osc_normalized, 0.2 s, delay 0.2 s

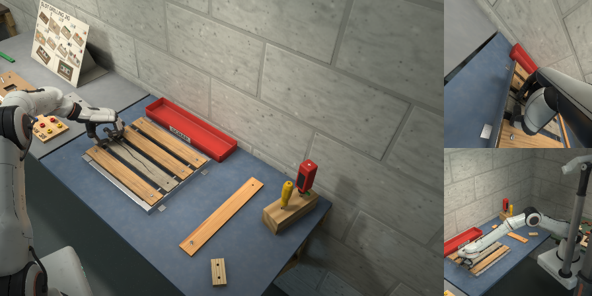R 446 601 897, 11 -28 -95, 99 11 8, 7, tips 24 46 154, 25 87 157, 9 62 106, -14 57 94, -31 55 85. Base. Camera 251 -463 1875, 39 59 -71, 84 -54 2

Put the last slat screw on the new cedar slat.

[0.001, 0.003, 0.026, 0.000, 0.000, 0.000, 0.99, 0.000, 0.014, 0.001, 0.000, -0.015, 0.000, 0.000, 0.000, 0.000, 0.000, 0.000, 0.000, 0.000, 0.000, 0.000, 0.000, 0.000, 0.000]
